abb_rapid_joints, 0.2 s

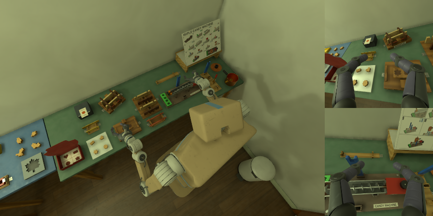R joints 9 15 1 116 4 -68 101, 525 -397 198, 83 -22 -52, -22 -97 6, 66, tips 0 -41 146, 0 41 147. L joints -2 23 -6 133 6 -63 93, 481 339 241, 92 10 -37, -1 -96 -28, 51, tips 0 34 145, 0 -33 146. Torso joints 622. Base. Camera -12 334 1303, 35 -28 -89, -62 -78 1
T_ROB_R: MoveAbsJ [9.1,15.5,1.4,116.0,3.8,-68.4,100.7], vmax, fine, tool0;
T_ROB_R: g_MoveTo 65.8;
T_ROB_R: Set_thumb [0.0,-41.4,145.8];
T_ROB_R: Set_index [0.0,41.0,146.6];
T_ROB_L: MoveAbsJ [-1.8,23.2,-5.7,132.5,6.4,-62.5,92.9], vmax, fine, tool0;
T_ROB_L: g_MoveTo 50.9;
T_ROB_L: Set_thumb [0.0,34.0,145.4];
T_ROB_L: Set_index [0.0,-33.5,146.4];
Set_torso [621.7];
Set_base [0.0,0.0,0.0];

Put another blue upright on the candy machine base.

T_ROB_R: MoveAbsJ [9.9,8.9,27.1,112.3,-29.6,-62.0,108.0], vmax, fine, tool0;
T_ROB_R: g_MoveTo 66.2;
T_ROB_R: Set_thumb [0.0,-42.1,145.5];
T_ROB_R: Set_index [0.0,41.6,146.4];
T_ROB_L: MoveAbsJ [-1.7,23.1,-5.8,132.3,6.7,-62.5,92.5], vmax, fine, tool0;
T_ROB_L: g_MoveTo 51.1;
T_ROB_L: Set_index [0.0,-33.6,146.4];
Set_base [-0.1,0.0,0.0];
